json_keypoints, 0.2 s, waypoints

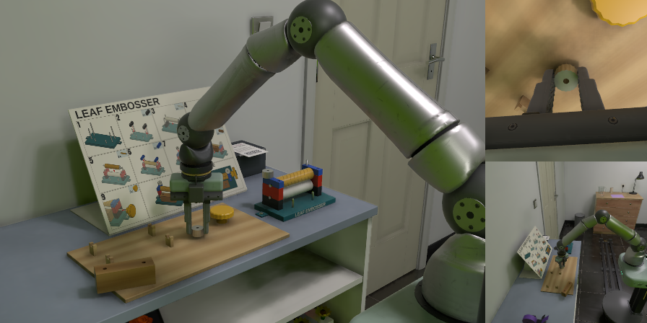R 626 84 32, 1 0 -100, -63 -78 0, 25. Base. Camera -312 778 576, 71 -63 -32, -66 -75 0
{"arm": {"points": [624.8, 84.4, 152.3, 639.7, 101.9, 32.4, 611.3, 66.5, 32.3]}, "base": [0.0, 0.0, 0.000]}

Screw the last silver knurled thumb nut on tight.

{"arm": {"points": [627.4, 57.0, 217.1, 632.0, 66.5, 97.2, 622.9, 48.6, 97.1]}, "base": [0.0, -0.3, 0.000]}
